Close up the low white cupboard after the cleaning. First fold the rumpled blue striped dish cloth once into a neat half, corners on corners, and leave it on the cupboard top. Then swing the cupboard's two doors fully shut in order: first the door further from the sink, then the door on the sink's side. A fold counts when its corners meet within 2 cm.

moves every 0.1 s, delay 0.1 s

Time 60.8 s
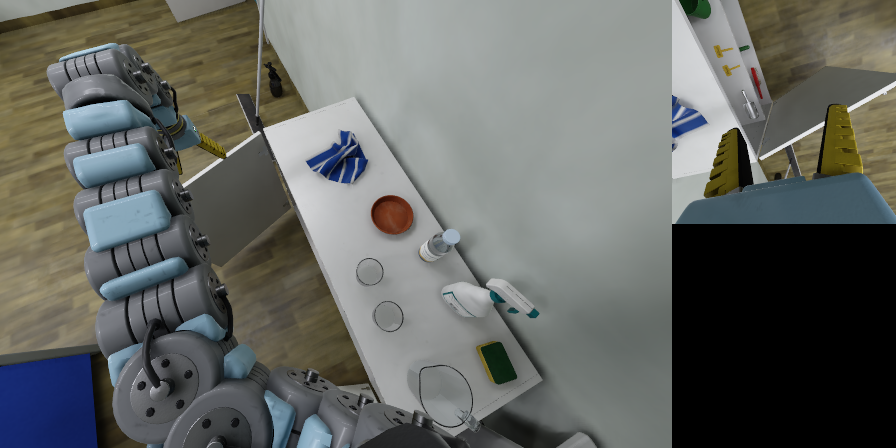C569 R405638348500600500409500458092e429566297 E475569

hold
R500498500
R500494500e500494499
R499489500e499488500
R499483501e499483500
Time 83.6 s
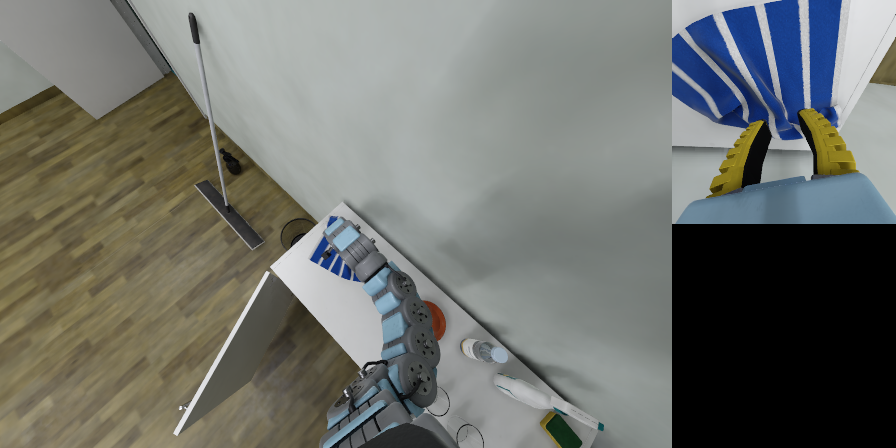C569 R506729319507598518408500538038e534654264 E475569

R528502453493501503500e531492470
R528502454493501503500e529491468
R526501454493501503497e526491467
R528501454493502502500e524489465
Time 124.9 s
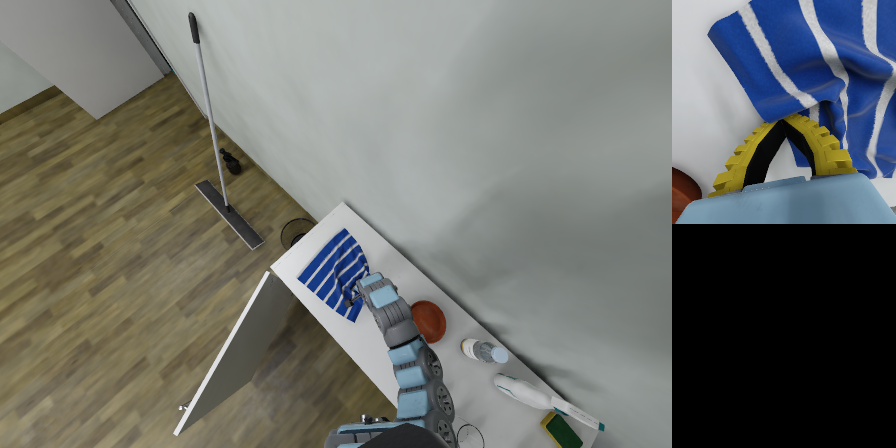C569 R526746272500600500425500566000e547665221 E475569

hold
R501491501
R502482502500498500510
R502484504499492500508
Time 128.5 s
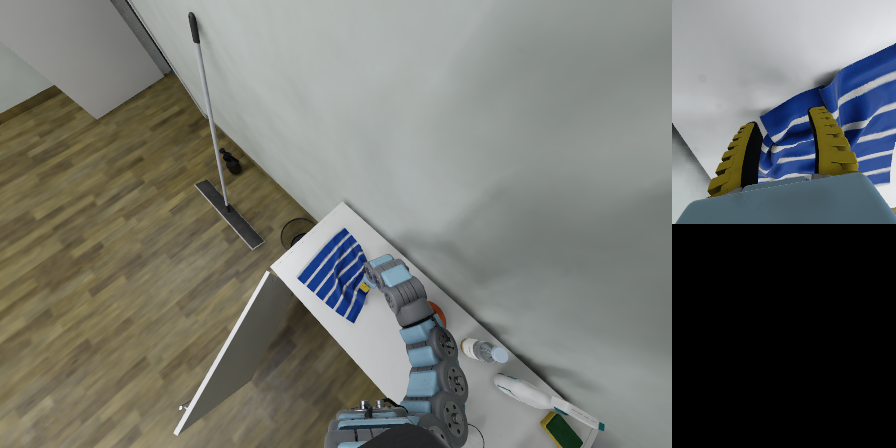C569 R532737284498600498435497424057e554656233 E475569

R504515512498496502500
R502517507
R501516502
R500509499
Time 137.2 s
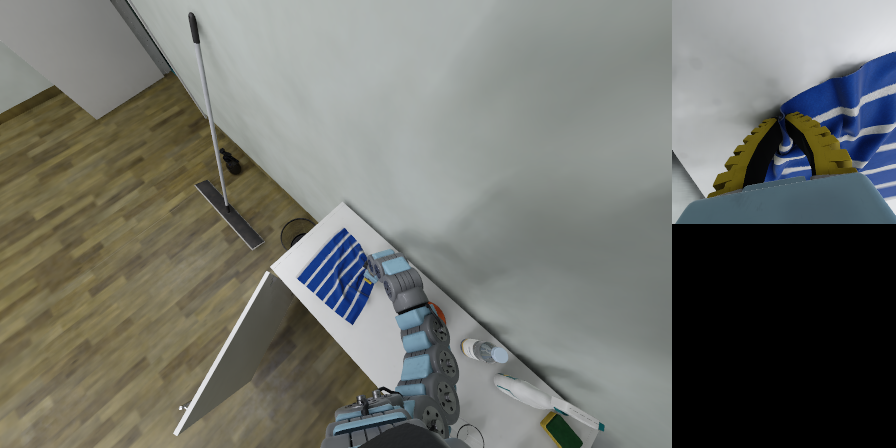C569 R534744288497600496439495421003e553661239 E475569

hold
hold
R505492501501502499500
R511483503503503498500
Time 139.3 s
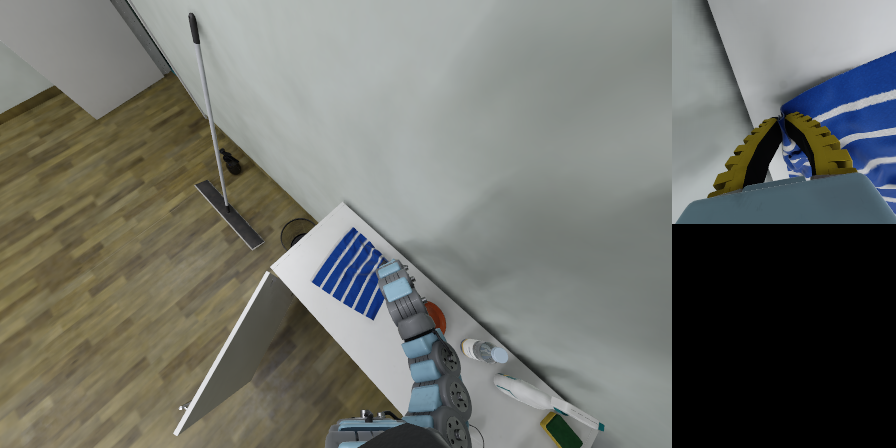C569 R554737294524593527440536429003e555659224 E475569

R496513490505497495500
R491511488503498497500
R490507488
R489505487500500500510
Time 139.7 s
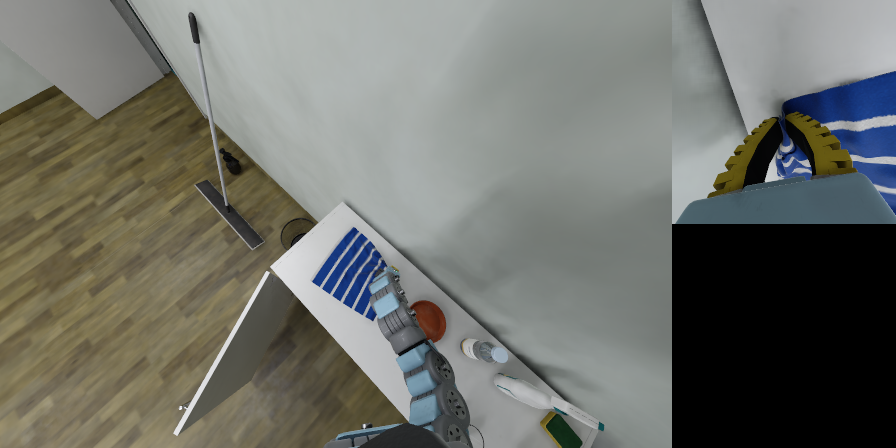C569 R552742290530589535447546429003e552663217 E475569

R493503491
R497501497500500500522
R500500499
R498499497499500501511
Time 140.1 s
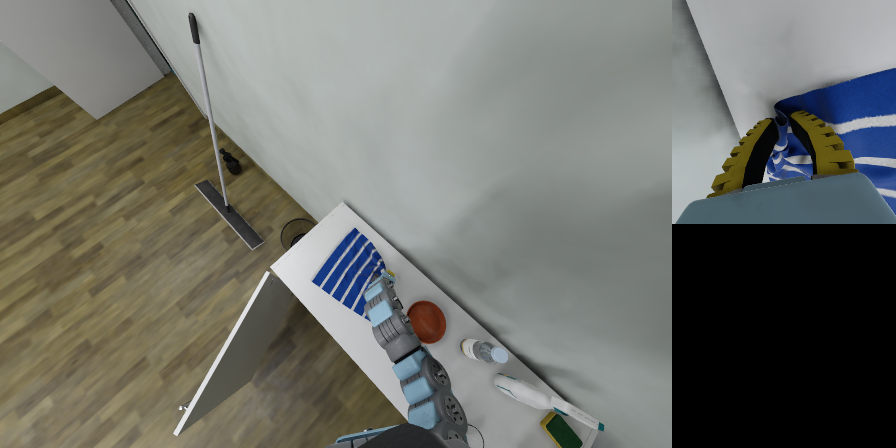C569 R549743286530588536447547429018e551664214 E475569

R495490492497500502500
R490481489495500503504
R489478490495500504500e498487495
R491482491496500504500e493494490
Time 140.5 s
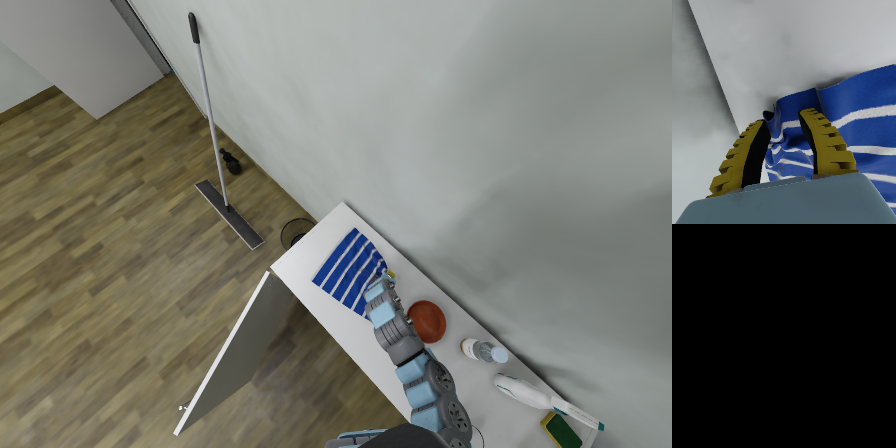C569 R547738283528591532446542427041e551660213 E475569

R495490495e495498494
R499497499499500501500e498500499
hold
hold
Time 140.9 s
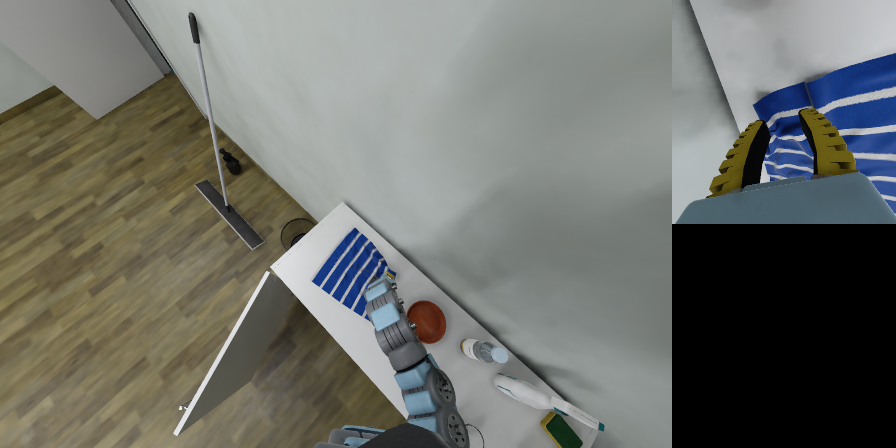C569 R544733281524593529444537426041e550658211 E475569

hold
R485501494496500503492
R469503487492500507483
R457504483489501510500
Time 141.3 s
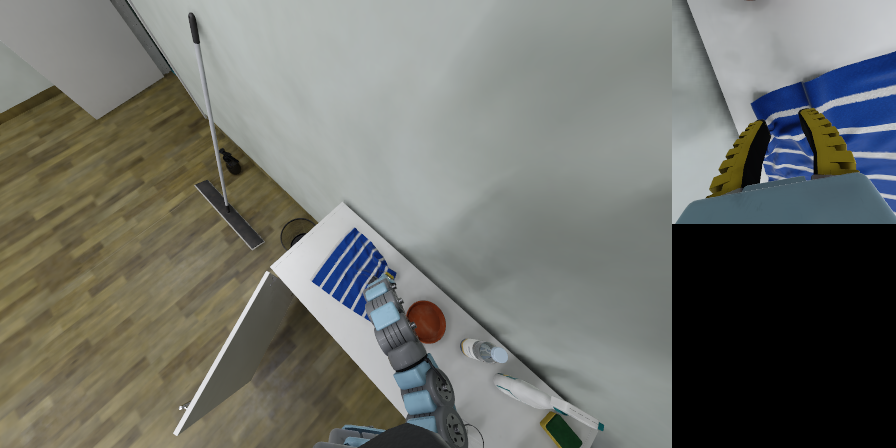C569 R542733280523594526443535425041e549659211 E475569

R452504481487501511486
R450505480486501511500
R454507480487501511495
R466513486490500508500
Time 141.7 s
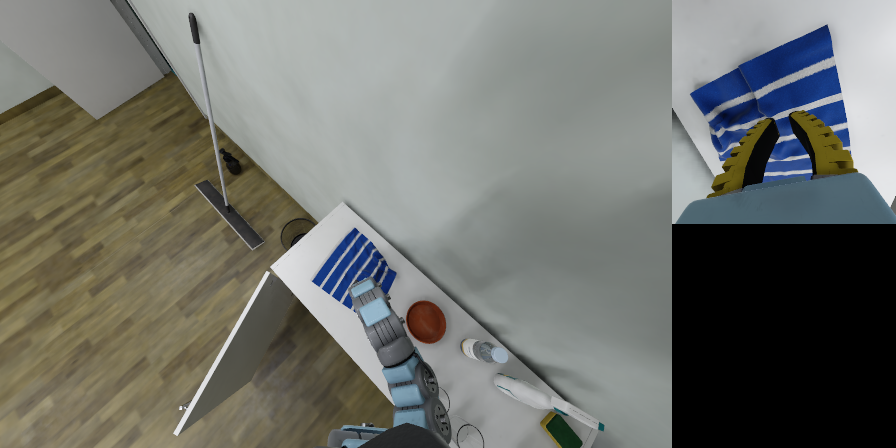C569 R525735273510599512439516422018e542663214 E475569

R480519492494500505500
R491521497
R496519499
R500512500
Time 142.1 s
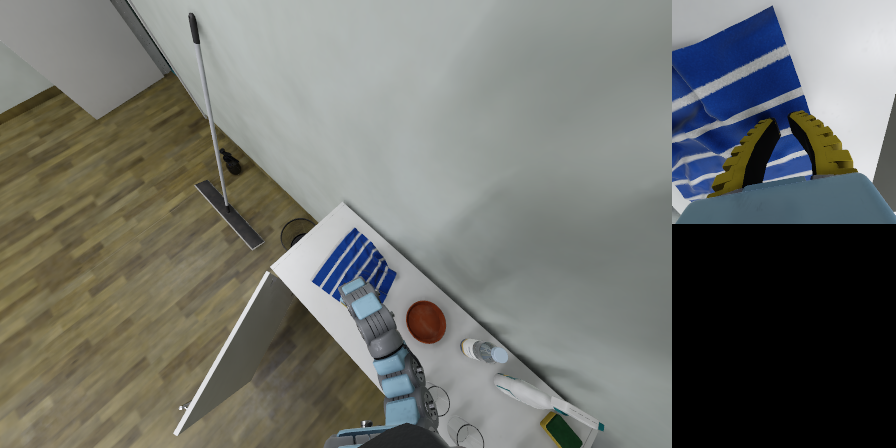C569 R512743267500600500438500422015e538668217 E475569

hold
hold
R498500499
R489501495500503500500
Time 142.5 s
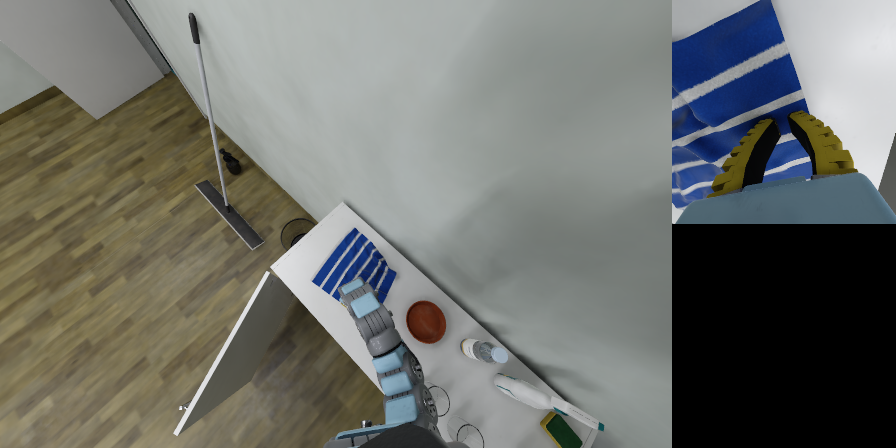C569 R512746267500600500438500422015e538670217 E475569

R478501490500505500500
R472501486500506500500
R472502485500507500500
R471502485499508500500
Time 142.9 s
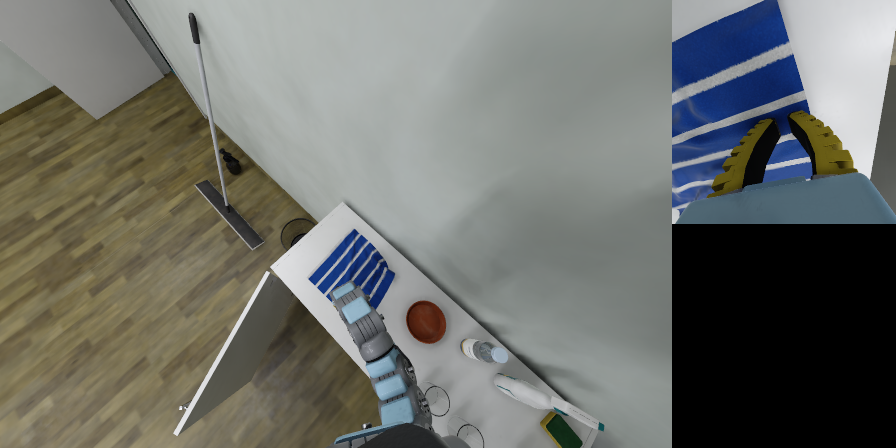C569 R504745264500600500433500426015e532672215 E475569

R471502485499508501500
R472502486500507501500
R476502487500506500500
R485502492
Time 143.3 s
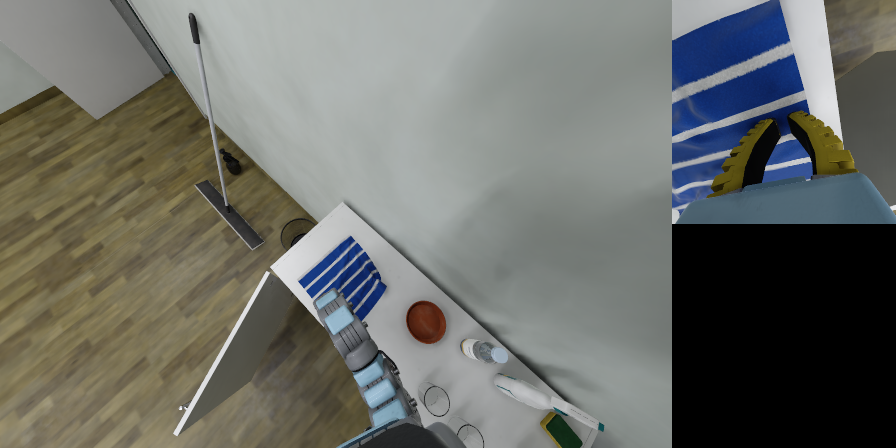C569 R492746258500600500425500434014e524674211 E475569

hold
R499502499
hold
hold
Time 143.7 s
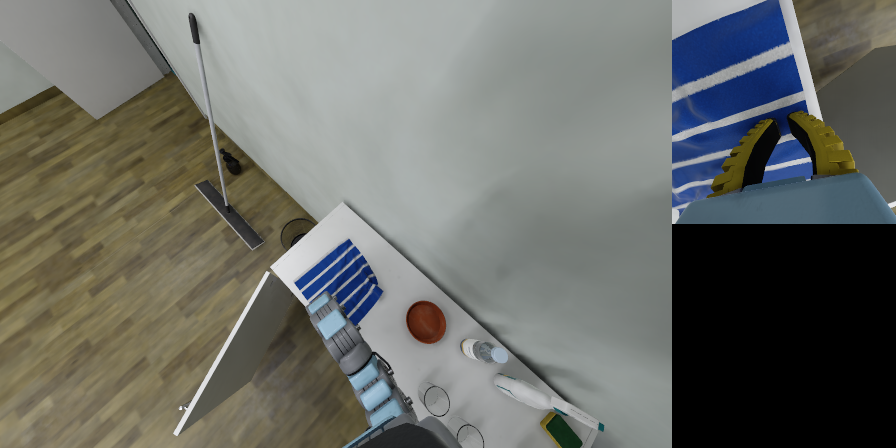C569 R488746256500600500423500436014e522675210 E475569

R500499500
R503492502500500500503
R508485505500501500500
R517479511500503501497e514489507
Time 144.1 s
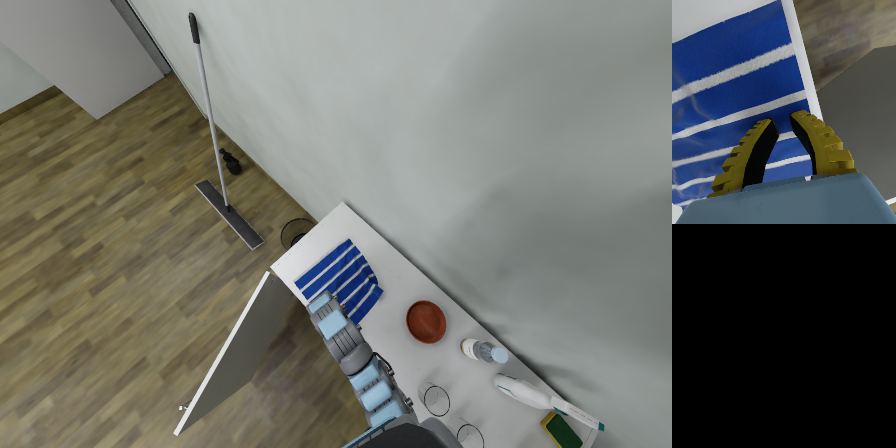C569 R489743256500600500423500436020e522674210 E475569

R526477516500504500492e525485515
R536484521500507500500e530484518
R540493522499510500495e529486516
R544497523499512500500e524490513
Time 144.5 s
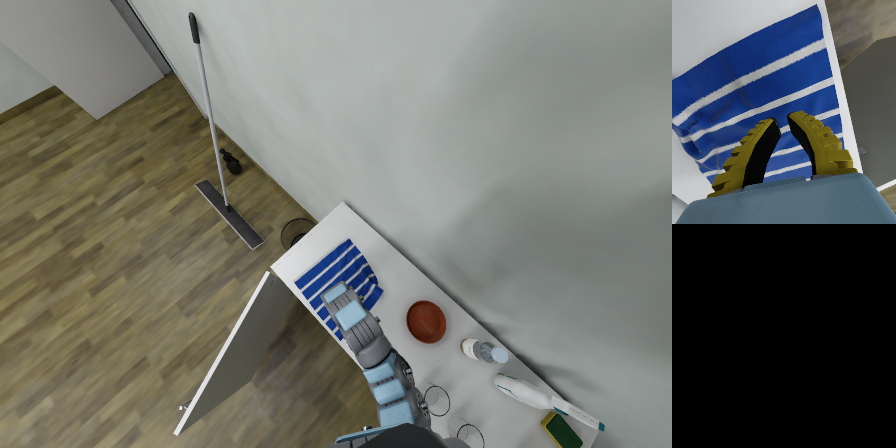C569 R501735264499600500418499443011e531668215 E475569

R543498523500512500497
R544498524501512499500
R544499523500512499494
R543500522500511499500
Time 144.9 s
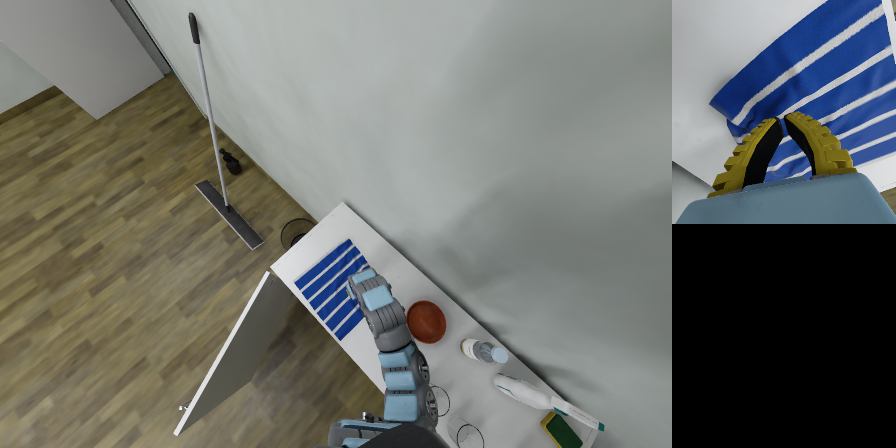C569 R521735274499600499409499459002e540665220 E475569

R541501522501511499500
R535506517500509499500
R528510515500505499500
R523512512501503499500
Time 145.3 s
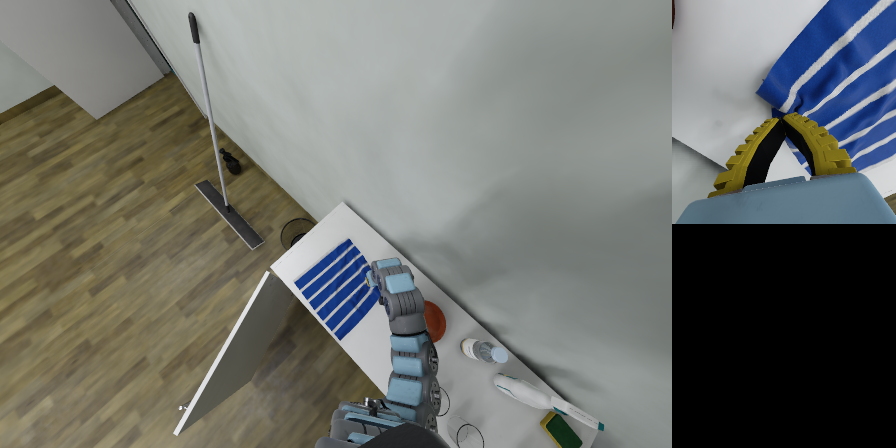C569 R536736282498600499404498472000e546665227 E475569

R518512509501502499500
R511508505
hold
hold
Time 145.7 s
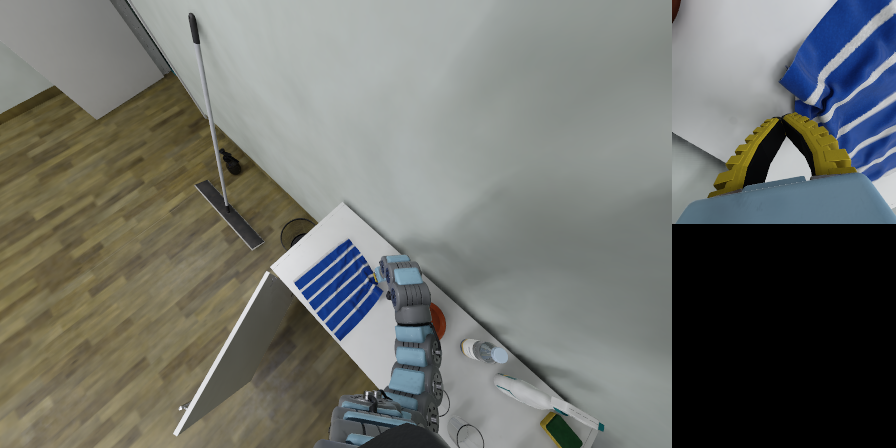C569 R544741286499600500403499475000e549666230 E475569

hold
R495506499
R490512498
R489513498
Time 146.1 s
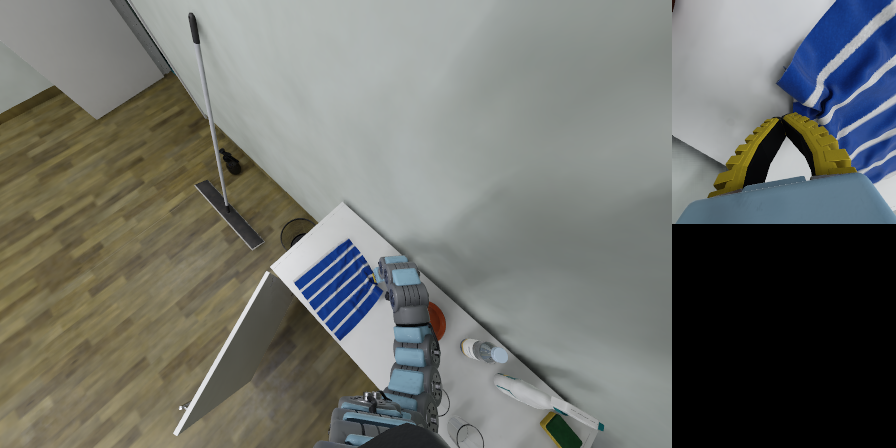C569 R543742286499600500403499475000e548667230 E475569

R493511499
R497507499
hold
hold
